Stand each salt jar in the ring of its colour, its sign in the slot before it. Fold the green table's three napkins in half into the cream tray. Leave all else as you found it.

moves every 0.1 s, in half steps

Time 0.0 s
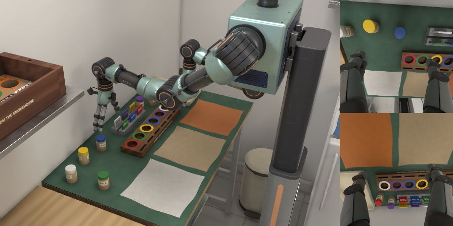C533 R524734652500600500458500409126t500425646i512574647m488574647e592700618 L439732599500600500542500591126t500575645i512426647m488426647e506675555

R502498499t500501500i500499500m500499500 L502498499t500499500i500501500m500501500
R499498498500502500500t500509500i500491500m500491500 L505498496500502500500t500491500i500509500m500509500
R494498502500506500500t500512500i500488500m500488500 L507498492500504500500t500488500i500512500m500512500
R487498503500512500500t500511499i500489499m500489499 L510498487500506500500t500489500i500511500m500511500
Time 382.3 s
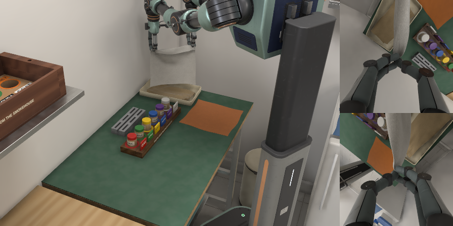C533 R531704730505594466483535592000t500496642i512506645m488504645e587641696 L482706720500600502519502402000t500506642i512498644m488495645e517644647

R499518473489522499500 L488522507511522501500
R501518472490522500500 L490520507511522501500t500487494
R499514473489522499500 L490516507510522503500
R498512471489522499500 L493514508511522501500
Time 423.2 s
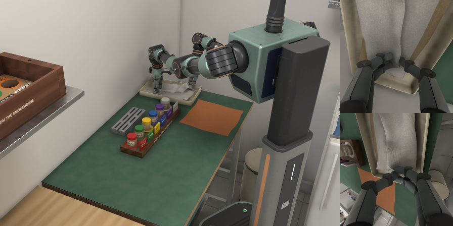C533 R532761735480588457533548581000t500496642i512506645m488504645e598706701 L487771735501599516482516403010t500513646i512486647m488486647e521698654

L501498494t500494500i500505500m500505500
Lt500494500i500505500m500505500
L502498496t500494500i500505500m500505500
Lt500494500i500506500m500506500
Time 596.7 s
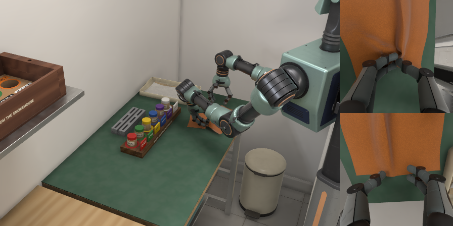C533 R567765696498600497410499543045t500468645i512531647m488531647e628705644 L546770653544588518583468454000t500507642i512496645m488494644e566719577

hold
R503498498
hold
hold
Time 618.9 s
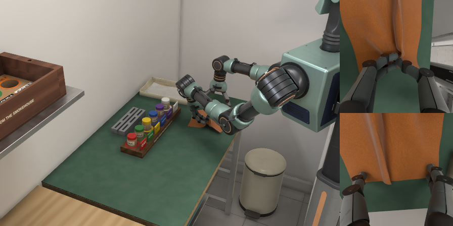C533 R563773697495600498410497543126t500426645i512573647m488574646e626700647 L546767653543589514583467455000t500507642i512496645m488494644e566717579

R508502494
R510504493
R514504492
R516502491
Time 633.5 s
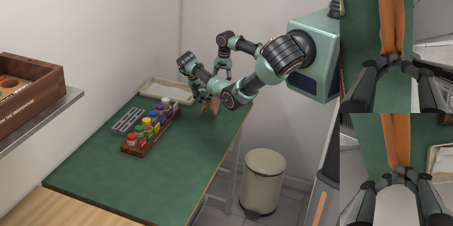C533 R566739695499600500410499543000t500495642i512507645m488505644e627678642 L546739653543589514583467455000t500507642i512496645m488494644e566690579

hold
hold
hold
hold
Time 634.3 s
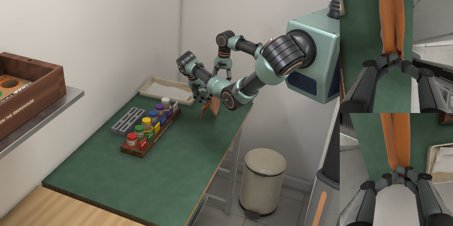C533 R566739695499600500410499543000t500495642i512507645m488505644e627678642 L546739653543589514583467455000t500507642i512496645m488494644e566690579

hold
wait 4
R503498500 L502498496
R504498502 L501498494
R505496504 L500498493
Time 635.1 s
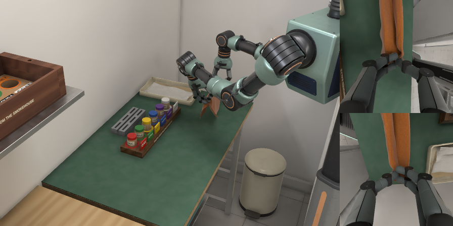C533 R567739695499600500410499543000t500495642i512507645m488505644e627678642 L546739653543589514583467455000t500507642i512496645m488494644e566690578

R504496502 L500498493
R504496502
L499498496
hold
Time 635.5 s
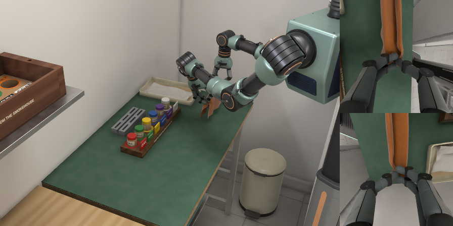C533 R567739696499600500410499543000t500495642i512507645m488505644e628678643 L546739652543589514583467455000t500507642i512496645m488494644e566690578

hold
hold
hold
hold
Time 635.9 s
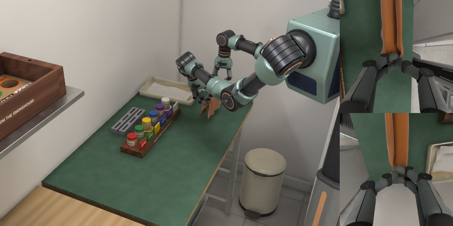C533 R567739696499600500410499544000t500495642i512507645m488505644e628678643 L545739652543589514583467455000t500507642i512496645m488494644e566690578

hold
hold
hold
hold
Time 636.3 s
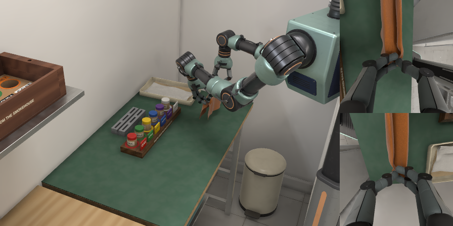C533 R567739696499600500410499544000t500495642i512507645m488505644e628678643 L545739652543589514583467455000t500507642i512496645m488494644e566690578

hold
hold
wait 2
B500500501
B497499508
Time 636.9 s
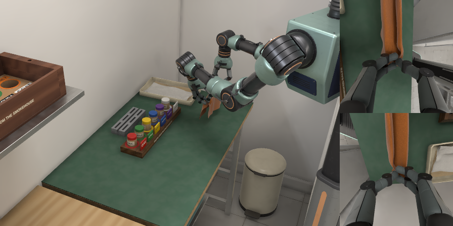C533 R567739696499600500410499543000t500495642i512507645m488505644e628678643 L545739652543589514583467455000t500507642i512496645m488494644e566690578

B493498522
B488497539
B484496553
B479494565
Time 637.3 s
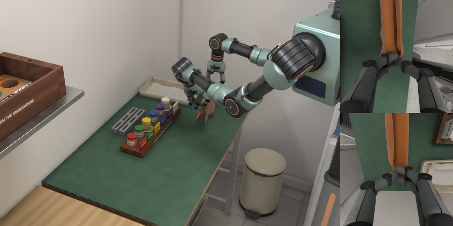C533 R555739683499600499405499532000t500495642i512507645m488505644e623678638 L539739637541589519588467466000t500507642i512496645m488494644e568690568

L502496493 B477493572
B477493574
B477493575
B479494567
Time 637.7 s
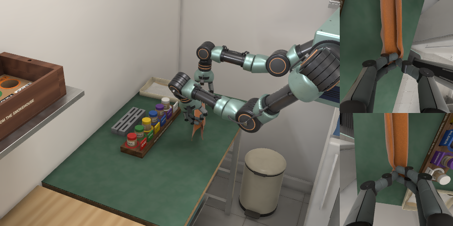C533 R541739659499600500401499514000t500495642i512507645m488505644e615678627 L534739610537589527593467482000t500507642i512495645m488494644e575690546

B482495559
B486496547
B491497530
B496499515
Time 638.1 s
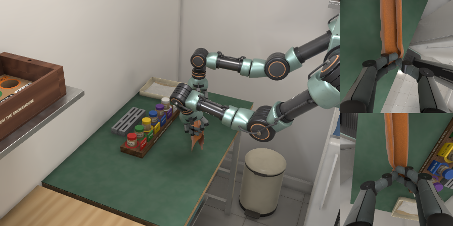C533 R533739639499600500400499500000t500495642i512507645m488505644e610678618 L532739590533589532594467496000t500507642i512495645m488494644e582690533

hold
hold
hold
hold
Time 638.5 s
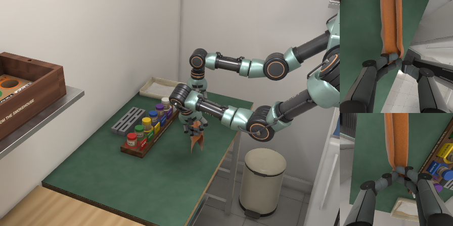C533 R532739640499600499400499500000t500495642i512507645m488505644e610678618 L532739591533589532594467496000t500507642i512495645m488494644e583690533

hold
hold
hold
hold
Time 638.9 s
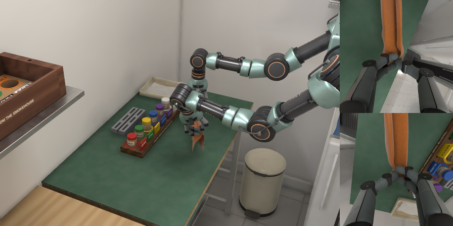C533 R532739639499600499400499500000t500495642i512507645m488505644e610678618 L532739590533589532594467496000t500507642i512495645m488494644e583690533

hold
R503498500
hold
hold
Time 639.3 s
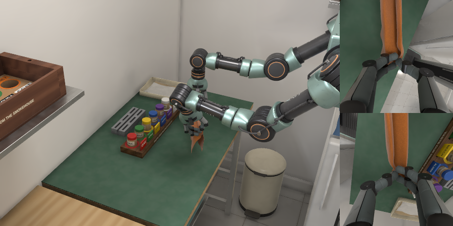C533 R532739639499600499400499500000t500495642i512507645m488505644e610678618 L532739590533589532594467496000t500507642i512495645m488494644e583690533

hold
hold
hold
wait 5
R503498498500502500500 L500498500498502501500
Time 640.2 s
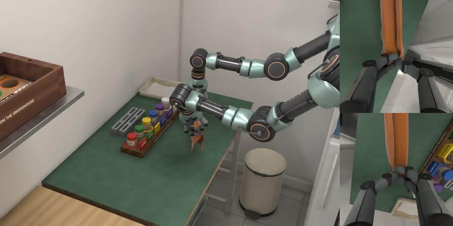C533 R532739639499600499400499500000t500495642i512507645m488505644e610678618 L532739590533589532594467496000t500507642i512495645m488494644e583690533

R503498498500504500500 L497498500497504502500
R502498496498506501500 L493498498494506505500
R500498497497506500500 L489498499492508506500
R500500497497508500500 L486498498490510507500
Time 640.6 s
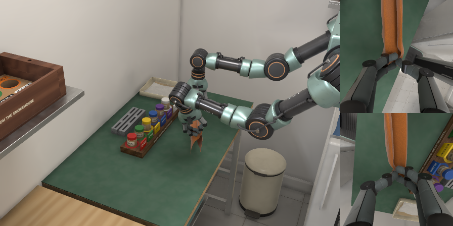C533 R532739639499600498400499504000t500495642i512507645m488505644e610678618 L530739590532591527595469493000t500507642i512496645m488494644e581688534

R500500497499510498500 L484500499489512509500
R504502495499510498500 L484502499489512509500
R501500494497510500500 L484502499489510509500
R502502493497510500500 L484502499490510510500
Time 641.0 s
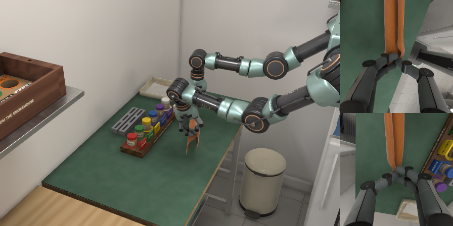C533 R532740638500600497401500511000t500495642i512507645m488505644e609677618 L526740590528594517596474488000t500507642i512496645m488494644e578684538

R501502494498510501500 L484502499492510509500
R501504494498510501500 L483502498490512507500
R501504494497510500500 L483504498489512509500
R501504494497510500500 L483504498490512510500
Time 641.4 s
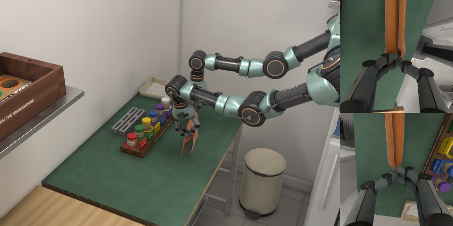C533 R531741637499600495402500518000t500495642i512507645m488505644e609676619 L523741590524597508596478482000t500507642i512496645m488494644e575679541

R501504494497510500500 L482504499493512510500
R501506492497512500500 L480506500496512511500
R500506493499512498500 L477506500499512511500
R500510490499514498500 L476508498501512512500
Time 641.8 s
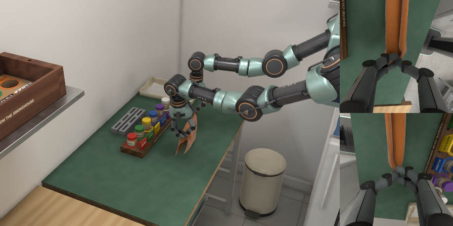C533 R531743636500600494403501526000t500495642i512507645m488505644e608675619 L518743590517598503595484474000t500507642i512496645m488494644e573676542

R500510490499514498500 L473508498501514512500
R500512490497512500500 L478512497501514512500
R500512493497512500500 L482512499499514511500
R504514495497512500500 L490516497500512510500
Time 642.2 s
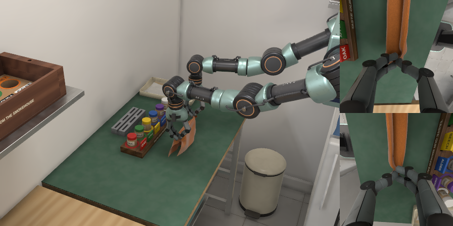C533 R530746634500600492406503534000t500495642i512507645m488505644e606673620 L512746590510599502593492465000t500507642i512496645m488494644e571673543

R505514496499510498500 L497516500500510510500
R509520496499508498500 L505520496500506507500
R514522495 L509522496500504503500
R518524494500504500500 L512524493500504500500
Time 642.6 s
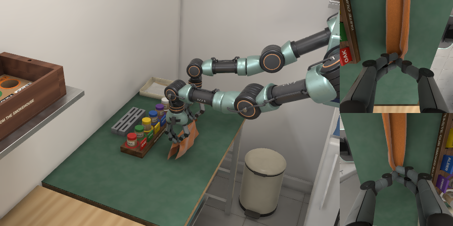C533 R530750634501600491408504540000t500495642i512507645m488505644e606671621 L511750590505600502592496461000t500507642i512496645m488494644e572674543

R521522491 L512522493
R523520490500502497500 L517520492499502498500
R524516489498502494500 L520516490498502497500
R526512491497500492500 L524512489498502494500
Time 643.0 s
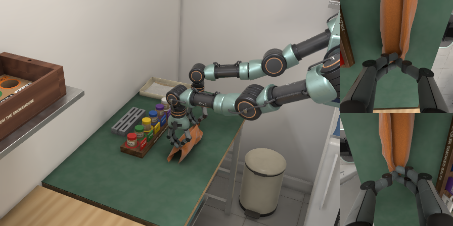C533 R534755632502600491409505541000t500495642i512507645m488505644e607674620 L514755589506600501591495459000t500507642i512496645m488494644e573675542

R529510488497500492500 L529512488497500492500
R529510488497500492500 L529510488497500492500
R530510487497500492500 L530510487497500492500
R529508488497500492500 L529508488496500491500
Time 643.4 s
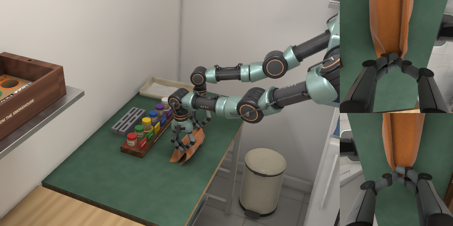C533 R538758630507599489410511541000t500495642i512507645m488505644e609677619 L519758587511599499590489458000t500507642i512496645m488494644e575678542

R529508488498500491500 L529508488496500491500
R527510487497500490500 L526508488496500491500
R529510488496500491500 L527510487496500491500
R527508489496500491500 L526508488496500491500
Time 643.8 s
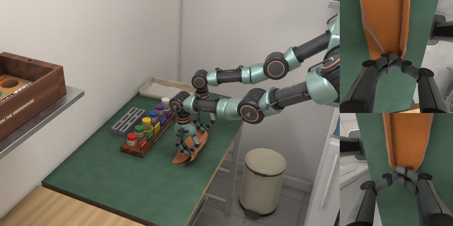C533 R544761627514598486411519541000t500495642i512507645m488505644e610677618 L524761584519598495589481459000t500507642i512496645m488494644e575678542

R527508489497500492500i500485493 L526508488494500492500
R521504491498500494500 L523506490495500494500
R517502492499500496500 L515500493
R509498496 L511500494500500497500
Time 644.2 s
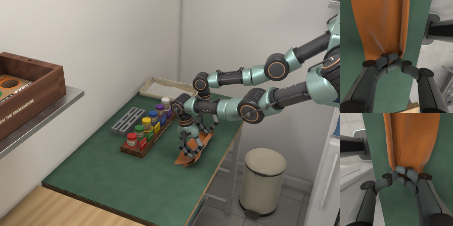C533 R548762626519597484412524540000t500496642i512507645m488505644e610678618 L528762583523597492588476460000t500507642i512496645m488494644e575678542

L505498496
hold
hold
hold
